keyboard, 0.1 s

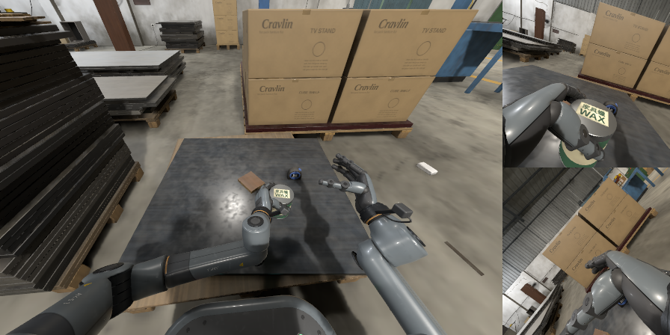R 238 341 359, -77 -3 63, 63 -5 77, 96, tips 17 -13 122, 29 106 124, 6 107 125, -18 107 121. L 108 518 394, 69 58 44, 45 13 -88, 84, tips 16 5 124, 28 -97 124, 6 -94 125, -16 -89 121. Camera 778, 0 68 74, 100 0 0

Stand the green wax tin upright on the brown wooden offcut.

L> a6 r1 w10 x15
